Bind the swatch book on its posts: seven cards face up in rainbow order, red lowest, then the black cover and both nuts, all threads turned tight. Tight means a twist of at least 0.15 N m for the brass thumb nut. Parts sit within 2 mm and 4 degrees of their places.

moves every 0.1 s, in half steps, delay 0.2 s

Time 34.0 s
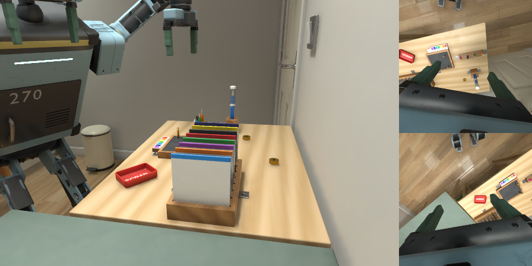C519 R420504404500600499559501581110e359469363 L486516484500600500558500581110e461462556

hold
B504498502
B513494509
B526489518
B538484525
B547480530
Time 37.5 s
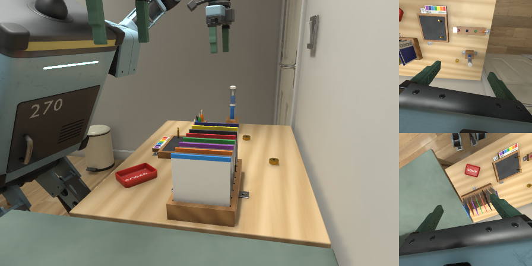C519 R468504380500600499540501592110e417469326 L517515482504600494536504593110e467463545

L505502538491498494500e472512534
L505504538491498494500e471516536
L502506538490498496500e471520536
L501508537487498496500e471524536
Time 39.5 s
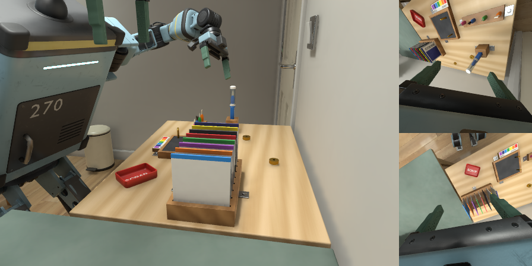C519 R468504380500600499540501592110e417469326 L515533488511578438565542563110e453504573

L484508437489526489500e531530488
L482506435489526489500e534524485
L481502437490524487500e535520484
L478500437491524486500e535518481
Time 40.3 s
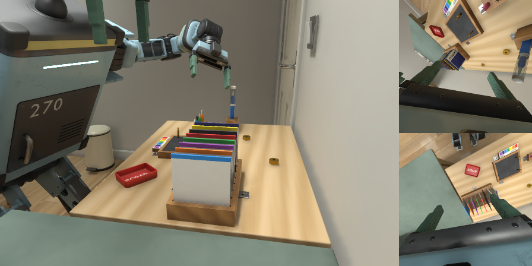C519 R468504380500600499540501592110e417469326 L507535461498566425590534527110e468514567

L471498452497524486500e532488478
L471500458498522484500e529486478
Re499500501 L473500462500520486500e525482480
L474498466500518486500e522482480
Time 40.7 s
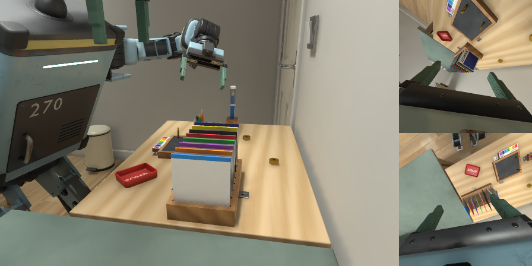C519 R468504380500600499540501592110e417469326 L500534450491565424597523509110e475512561

Re503504500 L476498471501518487500e521480481
L477502475501516487500e515480484
L481502479501514487500e512478484
L481502482503514489500e514478483
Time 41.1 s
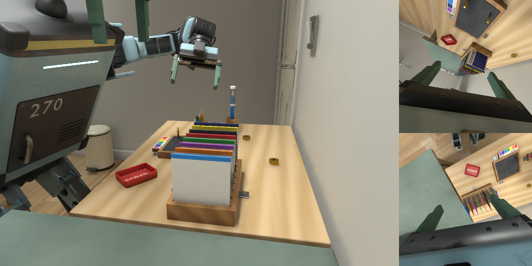C519 R468504380500600499540501592110e417469326 L495534443488566426599513496110e479507557

L484502485501512490500e510480487
L487502487503510491500e508480489
L487502490503508491500e506482491
L489502492501508493500e506488491
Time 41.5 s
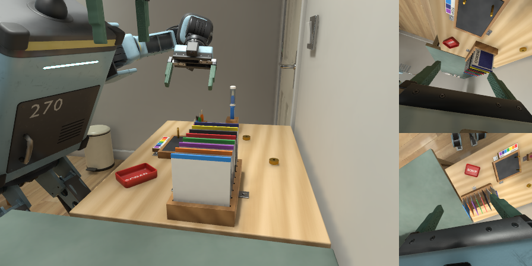C519 R468504380500600499540501592110e417469326 L491535440486569429599505486110e482503554

L491502494501506496500e504488493
L493502496501506496500e503488494
L494502497501504496500e501490496
hold
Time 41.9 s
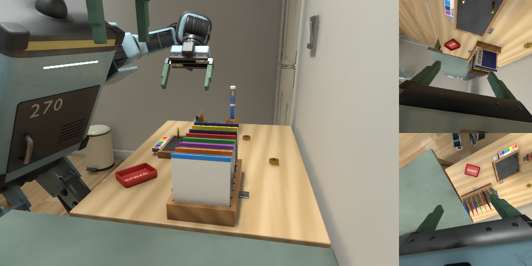C519 R468503380500600499540501592110e417469326 L489535438486570430598501481110e483500553

hold
L500502500500502500500
hold
L500500500500500500500
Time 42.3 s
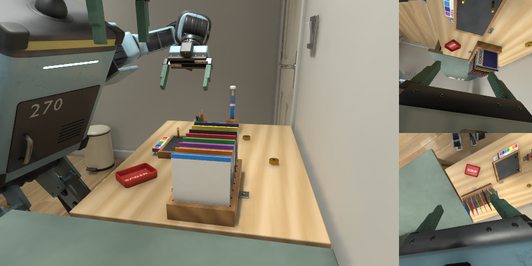C519 R468504380500600499540501592110e417469326 L489536438486571431598500480110e483499552

hold
R504502501500500500460
R516512501500498497460
R533524504498494493460
R555540506497490489460
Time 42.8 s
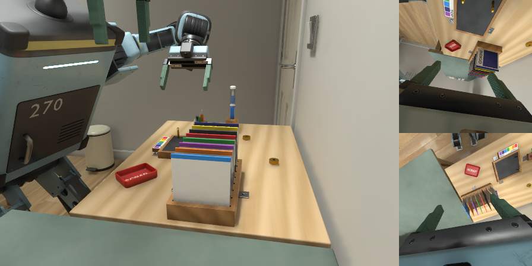C519 R469505380501600499539501592095e418470326 L489536438486571431598500480110e483499552

R571552507497488486460
R582558510496488485460
R584562511495488482465
R584566511495486482500e536530518
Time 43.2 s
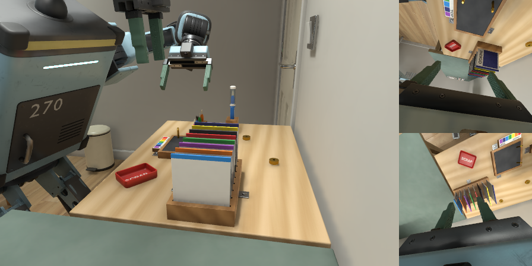C519 R484515381510599497531500595037e426475329 L489536438486571431598500480110e483499552

R578568509497486483500e533528518
R565574508497490486500
R550574506497492489500
R527568504
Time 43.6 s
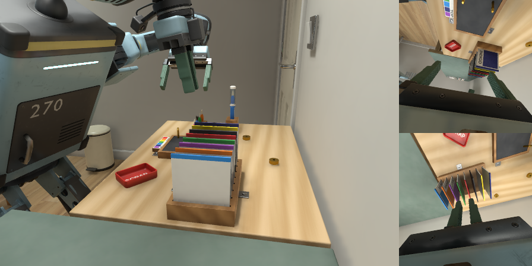C519 R501531383522597495522500598017e433482332 L489535438486571431598500480110e483499552

R507558501
R500542500
R500526500
R500510500501500499500
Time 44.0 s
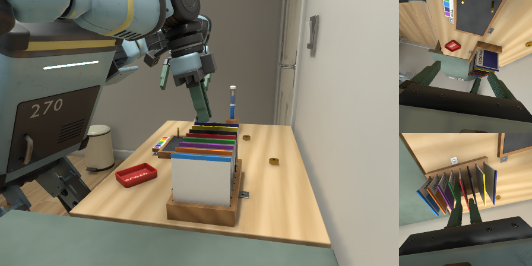C519 R504543384525597495520500598017e436489332 L489536438486571431598500480110e483499552

hold
hold
hold
hold
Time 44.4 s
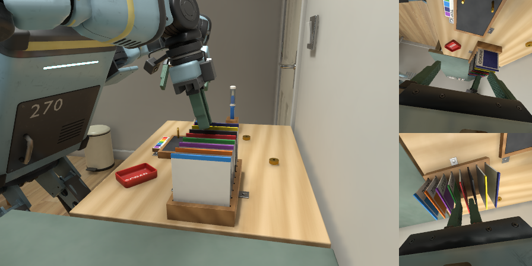C519 R504545384525597495520500598017e436489331 L489536438486571431598500480110e483499552

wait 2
R501512499
R503526500499498499500
R503532500
R500532500
R500528500
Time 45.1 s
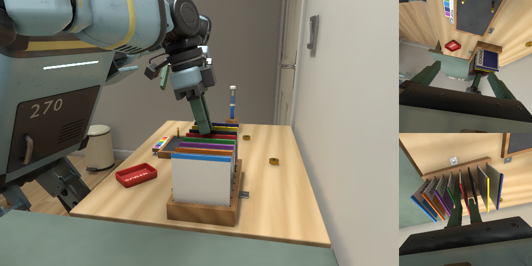C519 R505549384526596495519500598017e437492331 L489536438486571431598500480110e483499552

R500522500
R500512500
hold
hold
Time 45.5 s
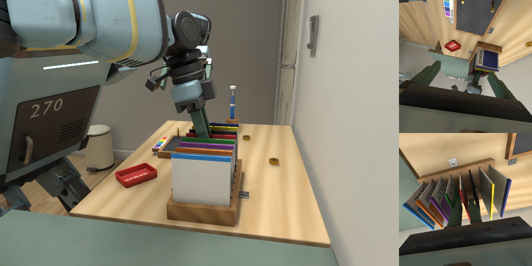C519 R505554384526596495519500598017e437494331 L489536438486571431598500480110e483499552

R500500500500500500483
hold
hold
hold
R500496500
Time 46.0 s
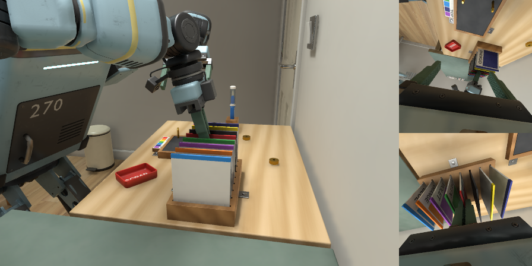C519 R505554384526596495519500598003e437494331 L489536438486571431598500480110e483499552

R500482500
R500464500e497478506
R496442501e490464504
R486424503
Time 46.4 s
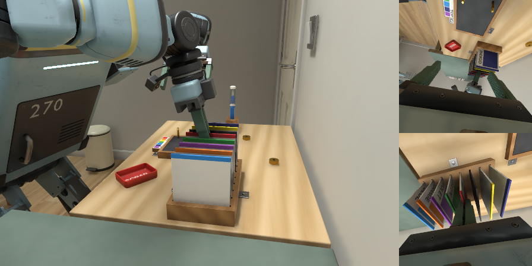C519 R505551384526596495519500598002e437492331 L489536438486571431598500480110e483499552

R463416506
R444418509
R432422512
R430428515501500501500
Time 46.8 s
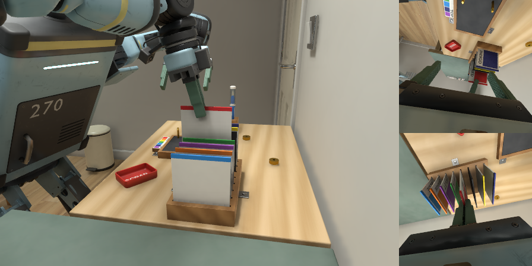C519 R497533385526596495519500598002e432483330 L489536438486571431598500480110e483499552

R442446528511500500500
R460468542523500497500e479492485
R478494548532500495500e487510482 L501500499
R492510551537500494500
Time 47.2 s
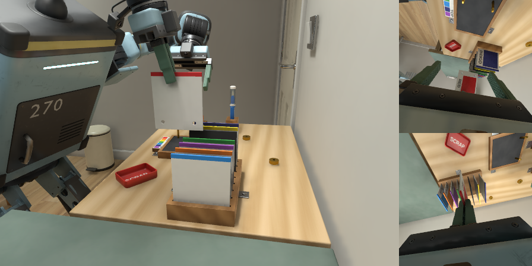C519 R486521390527596501519494598002e425477327 L489536438486571431598500480110e483499552

R498516551537500494500
R499516552537500494500
R499514552537500494500
R498514551537500494500
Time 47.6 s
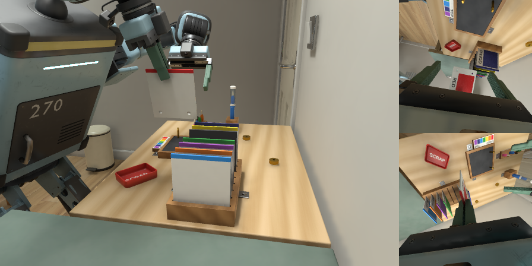C519 R484523401532591526518467593002e425484322 L489535438486571431598500480110e483499552

R498514548535500492500
R498512545534502494500
R498508540530500495500e500532489
R498506531524500495500
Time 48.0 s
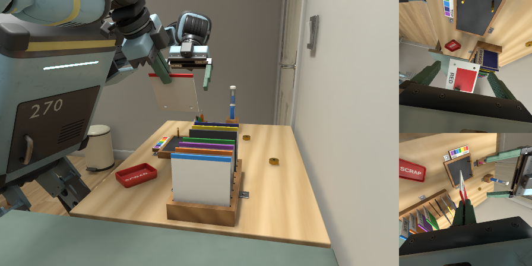C519 R484526412536579549516443580002e425494319 L489535438486571431598500480110e483499552

R499506521517500497500
R499504513511500497500
R500500506
hold
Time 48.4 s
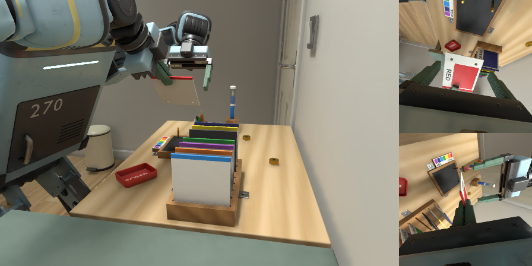C519 R483528419538569561514430570002e425499317 L489535438486571431598500480110e483499552

hold
hold
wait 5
L494508492
L490516485503498500500
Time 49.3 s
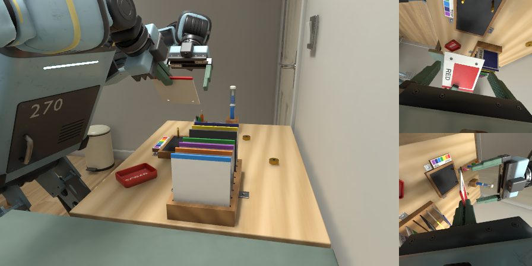C519 R483528419539568562514429569002e425499317 L489535438486571431598500480110e483499552

L490520479
R500500500 L491520478
L493518482
L496512487
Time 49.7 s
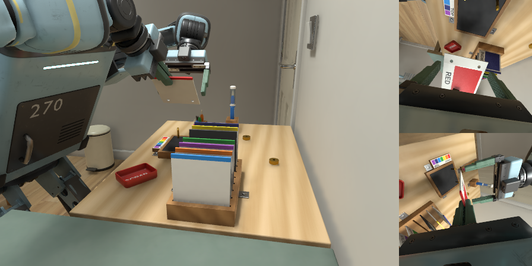C519 R483528419539568562514429569002e425499317 L487540434486571431598500481110e486498548

L497506492
hold
hold
L500500503501500501487
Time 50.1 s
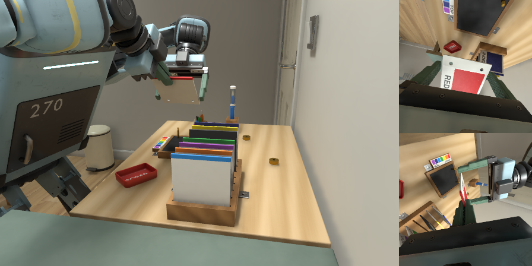C519 R483528419539568562514429569002e425499317 L486541432486571431598500481110e487498546

hold
L500500500
hold
R500500500500500500515
L500500500500500500490
